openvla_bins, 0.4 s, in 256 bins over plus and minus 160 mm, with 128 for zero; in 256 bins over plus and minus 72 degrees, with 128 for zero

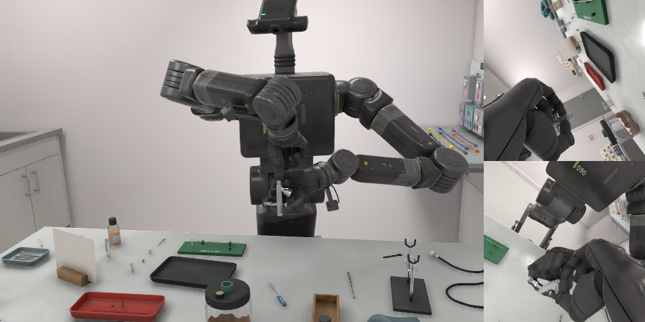R 88 43 981, 6 96 28, 25 -28 93, 0, tips 17 38 106, 19 51 108, 6 43 71, -10 40 64, -21 39 58. L 80 113 986, -36 46 -81, 92 5 -38, 0, tips 17 -35 106, 19 -55 108, 7 -45 62, -10 -43 56, -22 -42 51. Base. Camera 502, -4 -97 -24

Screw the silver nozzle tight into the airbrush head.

127 129 126 130 180 140 0 128 128 128 128 128 128 128 128 126 128 129 125 128 129 127 127 128 128 128 128 128 0 128 128 128 128 128 128 128 128 128 128 128 128 128 128 128 128 128 128
